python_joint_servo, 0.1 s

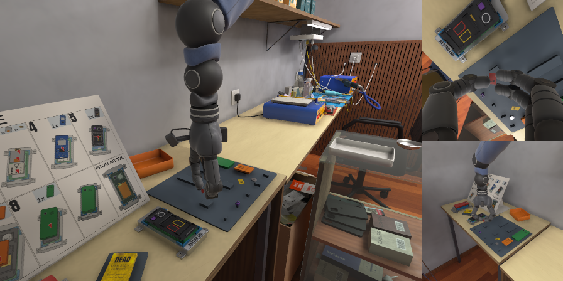R joints 100 7 -123 114 -57 -3 -141, 574 78 832, 0 0 -100, 90 -44 0, 8, tips 0 -16 158, 15 15 160, -15 15 160. Torso joints 742. Camera 208 387 1150, 69 -62 -37, -67 -74 -2
arm.servo_j([1.754, 0.120, -2.154, 1.987, -0.990, -0.052, -2.455])
arm.gripper.move(0.008)
arm.move_thumb(0.000, -0.016, 0.158)
arm.move_index(0.015, 0.015, 0.160)
arm.move_middle(-0.015, 0.015, 0.160)
torso.move(0.742)

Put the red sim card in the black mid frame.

arm.servo_j([1.728, 0.068, -2.108, 1.952, -1.028, -0.045, -2.178])
arm.gripper.move(0.006)
arm.move_thumb(0.000, -0.015, 0.157)
arm.move_index(0.015, 0.014, 0.159)
arm.move_middle(-0.015, 0.014, 0.159)
torso.move(0.744)
